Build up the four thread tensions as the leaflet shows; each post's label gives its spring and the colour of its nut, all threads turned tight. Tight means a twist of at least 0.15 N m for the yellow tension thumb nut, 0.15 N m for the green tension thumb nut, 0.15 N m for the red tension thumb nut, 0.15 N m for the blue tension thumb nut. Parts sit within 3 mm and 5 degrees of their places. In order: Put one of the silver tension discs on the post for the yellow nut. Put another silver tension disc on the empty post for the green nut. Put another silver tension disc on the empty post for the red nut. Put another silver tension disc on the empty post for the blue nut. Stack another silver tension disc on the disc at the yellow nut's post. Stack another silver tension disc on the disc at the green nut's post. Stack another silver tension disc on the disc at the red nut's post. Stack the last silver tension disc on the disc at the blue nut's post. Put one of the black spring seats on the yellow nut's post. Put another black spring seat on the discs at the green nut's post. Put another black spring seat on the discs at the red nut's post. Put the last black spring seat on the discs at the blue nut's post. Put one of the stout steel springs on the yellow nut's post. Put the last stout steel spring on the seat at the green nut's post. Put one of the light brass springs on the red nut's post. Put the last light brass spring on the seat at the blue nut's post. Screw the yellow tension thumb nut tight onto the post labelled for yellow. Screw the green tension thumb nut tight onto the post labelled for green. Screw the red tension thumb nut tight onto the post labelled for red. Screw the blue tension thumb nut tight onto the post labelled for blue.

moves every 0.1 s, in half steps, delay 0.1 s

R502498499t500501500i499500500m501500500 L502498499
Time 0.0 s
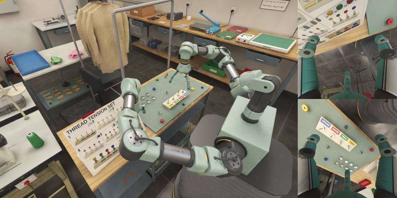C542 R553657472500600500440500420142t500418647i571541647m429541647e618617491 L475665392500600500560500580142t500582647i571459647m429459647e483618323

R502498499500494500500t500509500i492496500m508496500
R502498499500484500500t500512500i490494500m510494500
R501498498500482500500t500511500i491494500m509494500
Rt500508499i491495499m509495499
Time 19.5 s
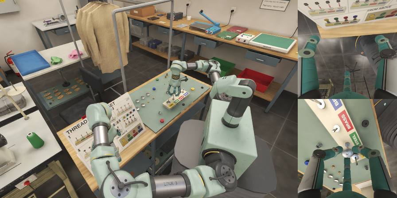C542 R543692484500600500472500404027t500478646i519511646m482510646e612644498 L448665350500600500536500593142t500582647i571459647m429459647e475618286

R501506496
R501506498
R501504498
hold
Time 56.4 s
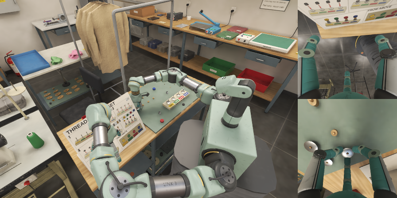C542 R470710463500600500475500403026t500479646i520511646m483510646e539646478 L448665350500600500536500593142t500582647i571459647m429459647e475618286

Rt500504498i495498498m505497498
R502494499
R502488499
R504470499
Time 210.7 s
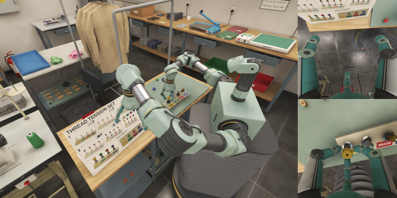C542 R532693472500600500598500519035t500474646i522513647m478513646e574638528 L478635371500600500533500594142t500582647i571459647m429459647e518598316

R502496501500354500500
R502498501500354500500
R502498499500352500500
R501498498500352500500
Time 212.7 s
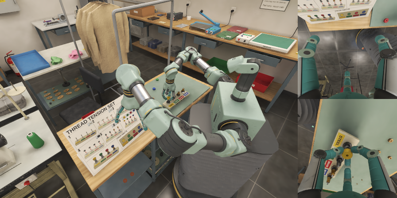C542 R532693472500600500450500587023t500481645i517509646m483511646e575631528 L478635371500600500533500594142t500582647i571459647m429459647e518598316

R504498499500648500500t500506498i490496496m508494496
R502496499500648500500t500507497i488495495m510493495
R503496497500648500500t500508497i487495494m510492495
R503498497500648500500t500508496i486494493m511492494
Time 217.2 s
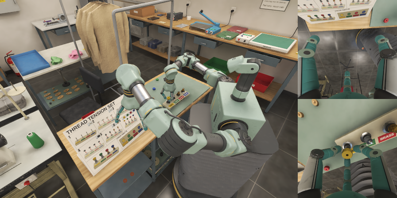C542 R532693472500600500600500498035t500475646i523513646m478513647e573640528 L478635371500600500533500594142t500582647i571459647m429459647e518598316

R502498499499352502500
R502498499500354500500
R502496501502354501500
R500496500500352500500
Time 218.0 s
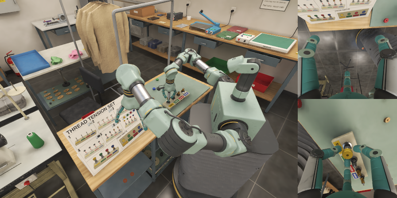C542 R532694472500600500494500600035t500475646i523513646m478513647e575632528 L478635371500600500533500594142t500582647i571459647m429459647e518598316

R501498498500352500500
R501498498500352500500
R501498498500352500500
R502496499500362500500t500503500i497498500m504498500
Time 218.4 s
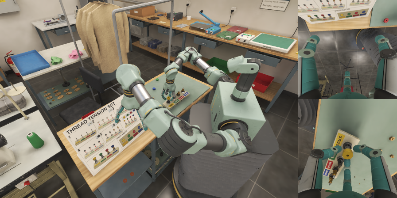C542 R532694472500600500423500563035t500475646i523513646m478513647e575629527 L478635371500600500533500594142t500582647i571459647m429459647e518598316

R502496499500402500500t500504500i496498500
R502496499500456500500i496498500m504498500
R502498501500528500500t500504500i496498500m504498500
R502498501500588500500t500504500i496498500
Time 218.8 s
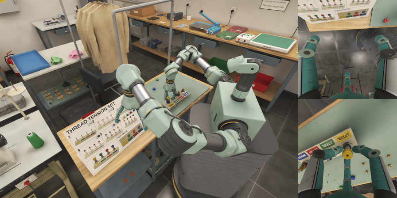C542 R532693472500600500402500518027t500478646i519511646m481511647e575628527 L478635371500600500533500594142t500582647i571459647m429459647e518598316

R502498501500626500500t500502499i497498498m504498498
R502498499500642500500t500504498i492496496m508495496
R502498499500646500500t500507497i488494494m511492494e497516503
R503498497500648500500t500509496i487494494m511491493
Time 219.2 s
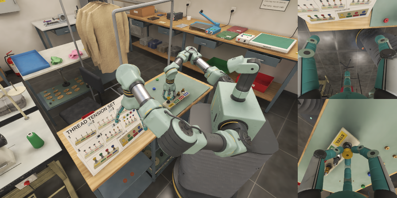C542 R532694472500600500434500575023t500481646i517509646m484511646e575631528 L478635371500600500533500594142t500582647i571459647m429459647e518598316

R503496497500648500500i488494494
R503496497500648500500m510491494
R502496499500648500500
R502496499500648500500
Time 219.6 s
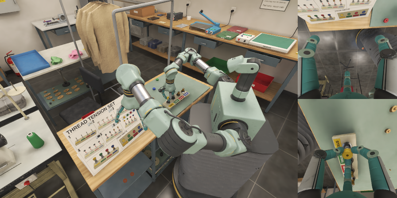C542 R532694472500600500510500600021t500481645i517509646m485511646e575634528 L478635371500600500533500594142t500582647i571459647m429459647e518597316

R502496499500648500500
R503496497500648500500
R503496497502648501500
R502496499502648501500
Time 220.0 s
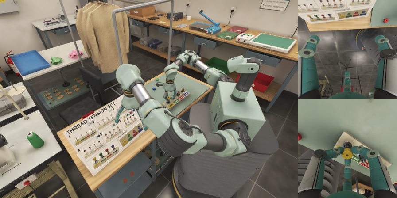C542 R532694472500600500580500560021t500481645i517509646m484510646e574638528 L478635371500600500533500594142t500582647i571459647m429459647e518597316

R501496498500648500500
R501496498500648500500
R501496498500648500500
R501496498500648500500
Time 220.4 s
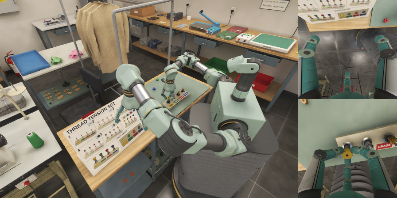C542 R532694472500600500598500482021t500481645i516509645m484510646e573642528 L478635371500600500533500594142t500582647i571459647m429459647e518597316

R502496499500648500500
R502496499500648500500
R502496499500648500500i490494495m510491494
R502496499500648500500
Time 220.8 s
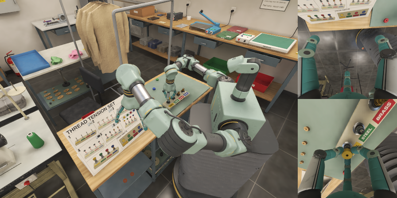C542 R532694472500600500554500416021t500481645i516509645m484510646e573647528 L478635371500600500533500594142t500582647i571459647m429459647e518597316

R502496499500648500500
R502496499500648500500
R502496499500648500500
R502496499500648500500
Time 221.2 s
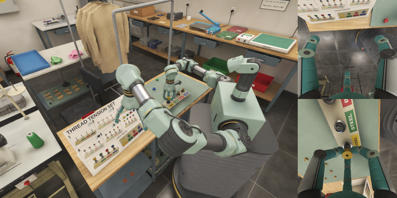C542 R532694472500600500474500403021t500481645i516509645m484510646e571653527 L478635371500600500533500594142t500582647i571459647m429459647e518597316

R502496499500648500500
R502496499500642500500
R502496499500602500500
R502496499500558500500
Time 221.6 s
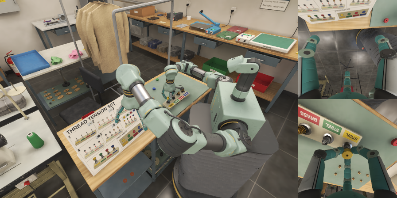C542 R532694472500600500412500452021t500481645i516509645m484510646e570658526 L478635371500600500533500594142t500582647i571459647m429459647e518597316

Rt500507497i492494496m507491496
Rt500505498i495496498m505493497
Rt500506497i494495497m506492496
Rt500507497i492494496m508491495
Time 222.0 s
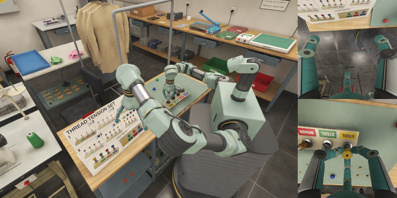C542 R532694472500600500406500467022t500481646i517509646m483510646e570659526 L478635371500600500533500594142t500582647i571459647m429459647e518597316

R504496499500498500500t500504499i496497498m504496498
R504496499500494500500t500501500i500501500m500501500
R504496499500468500500t500499500i501501500m499501500
R502496499500428500500t500497500i503501500m498501500
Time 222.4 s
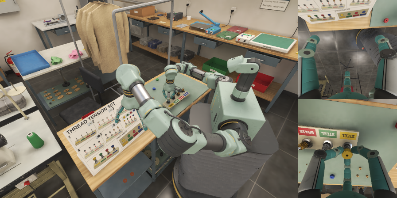C542 R532694472500600500407500463025t500480646i517511646m482511646e570658526 L478635371500600500533500594142t500582647i571459647m429459647e518597316

R502496499500390500500t500496500i503501500m497501500
R501498498500368500500t500497500
R501498498500360500500i502501500m497501500
R501498498500358500500t500498500i502501500m498501500
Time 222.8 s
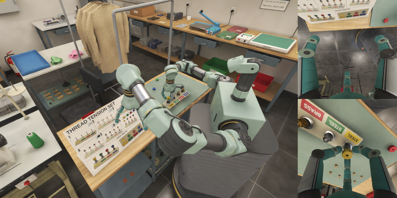C542 R532694472500600500449500414031t500477646i520511646m479512646e571653527 L478635371500600500533500594142t500582647i571459647m429459647e518597316

R502496501500358500500
R502496501500358500500i502501500m499501500
R502498499500358500500
R502498499500358500500t500499501
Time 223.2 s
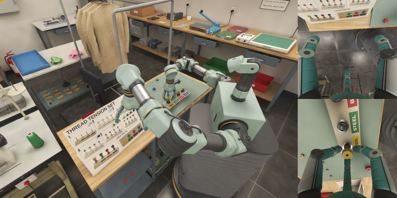C542 R532694472500600500526500403034t500475646i522513646m478513646e572648528 L478635371500600500533500594142t500582647i571459647m429459647e518597316

R502498499500358500500
R502496499500358500500
R502498499500358500500
R502498499500358500500
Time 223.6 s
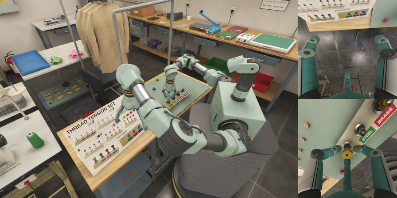C542 R532694472500600500587500451036t500474647i522513646m478513646e573643528 L478635371500600500533500594142t500582647i571459647m429459647e518597316

R501498498499358502500
R502496499500358500500
R502496499500358500500
R502496499500358500500
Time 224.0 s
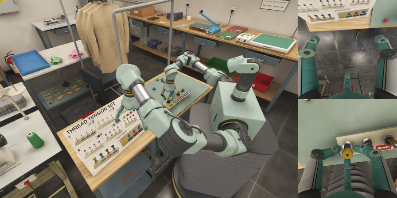C542 R532694472500600500596500528036t500474647i522513646m478513646e574639528 L478635371500600500533500594142t500582647i571459647m429459647e518597316

R501498498500356500500
R502498501500356500500
R500498500500358500500
R502496499500358500500
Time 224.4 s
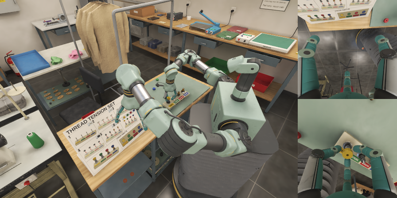C542 R532694472500600500547500588036t500474647i522513646m478513647e574635528 L478635371500600500533500594142t500582647i571459647m429459647e518597316

R502496499500358500500
R502498499500356500500
R502498499500358500500
R501498498500358500500
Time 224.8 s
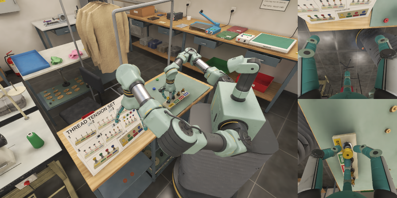C542 R532694472500600500470500595036t500474647i522513646m478513647e575631528 L478635371500600500533500594142t500582647i571459647m429459647e518597316

R501496498500358500500
R501496498500356500500
R502496501500382500500t500506500i497498501m504497500
R502498499
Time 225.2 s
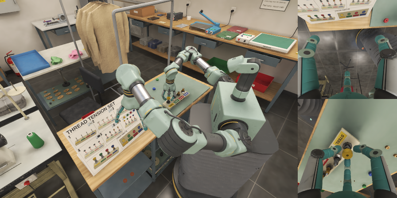C542 R532694472500600500412500547034t500475647i522513646m478513647e575628527 L478635371500600500533500594142t500582647i571459647m429459647e518597316

Rt500506500i496498500
Rt500504500i495497500m504498500
Rt500503498i495498498m504498498
Rt500508496i490495495m510495495
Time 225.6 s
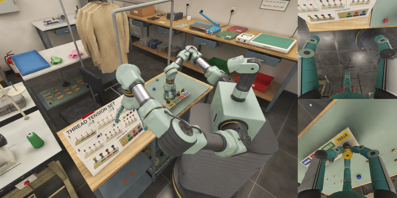C542 R532694472500600500406500534023t500481646i517510646m482510646e575628527 L478635371500600500533500594142t500582647i571459647m429459647e518597316

Rt500509496i489494494m512494494
Rt500510496i488493494m513493494
R502496499500508500500t500511495i487492493m514492493
R502496501500544500500
R502496501500584500500m514491493
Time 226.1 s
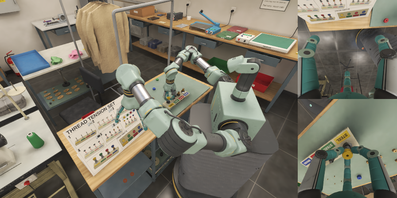C542 R532694472500600500408500540022t500482646i517509646m483510646e575628527 L478635371500600500533500594142t500582647i571459647m429459647e518597316

R502496499500616500500i486493493
R502496499499630502500
R502496499500636500500
R502496499500638500500
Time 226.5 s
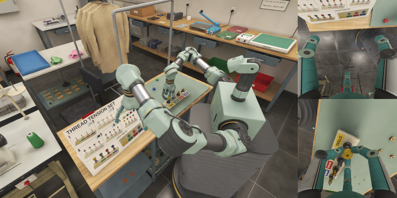C542 R532694472500600500453500588021t500482646i517509646m484510646e575631528 L478635371500600500533500594142t500582647i571459647m429459647e518597316

R502496499500638500500i486494493m512491493
R502496499500638500500e496516501
R502496499500638500500t500512494i484492491m514489491
R502496499500638500500
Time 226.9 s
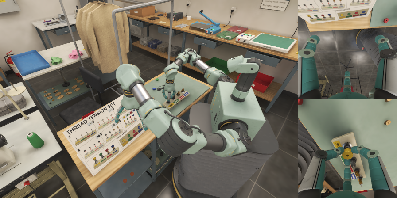C542 R532694472500600500528500596021t500482646i517509646m484510646e575634528 L478635371500600500533500594142t500582647i571459647m429459647e518597316

R502496499500638500500t500513494i483491491m515489491
R502496499500636500500t500514493i482491490m516488490
R502496499500636500500m517488490
R502496499500636500500
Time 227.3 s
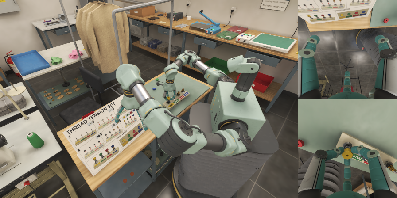C542 R532694472500600500587500550021t500482646i517509646m484509646e574638528 L478635371500600500533500594142t500582647i571459647m429459647e518597316

R503496497500638500500
R503496497500638500500
R503496497500638500500
R503496497500638500500
